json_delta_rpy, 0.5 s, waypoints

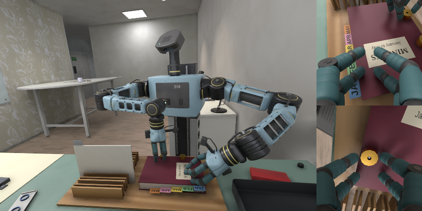R 369 25 61, 0 0 -100, 83 55 0, 31, tips 18 -24 131, 19 23 131, -19 23 131, -19 -24 131. L 446 188 71, 6 -79 -62, -100 -7 0, 12, tips 18 14 131, 19 -14 131, -19 -15 131, -19 15 131. Base. Camera 896 298 438, -87 -43 -24, -43 90 -6

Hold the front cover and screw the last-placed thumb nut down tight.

{"right": {"position": {"x": 3.7, "y": 2.1, "z": -0.9}, "rotation": {"roll": 0.1, "pitch": -0.1, "yaw": 11.4}, "thumb": {"thumb_x": 0.0, "thumb_y": 0.1, "thumb_z": 0.0}, "index": {"index_x": 0.0, "index_y": 0.1, "index_z": -0.1}, "middle": {"middle_x": 0.0, "middle_y": 0.3, "middle_z": 0.1}, "ring": {"ring_x": 0.0, "ring_y": 0.0, "ring_z": 0.1}}, "left": {"position": {"x": -0.4, "y": -0.2, "z": -2.6}, "rotation": {"roll": 0.0, "pitch": 0.2, "yaw": -0.1}, "grip": 0.10, "thumb": {"thumb_x": 0.0, "thumb_y": 0.2, "thumb_z": -0.7}, "index": {"index_x": 0.0, "index_y": -0.5, "index_z": 0.1}, "middle": {"middle_x": 0.0, "middle_y": 0.6, "middle_z": -0.1}, "ring": {"ring_x": 0.0, "ring_y": 0.0, "ring_z": 0.1}}, "base": {"forward": -0.1, "left": -0.1, "turn_left": 0.0}}
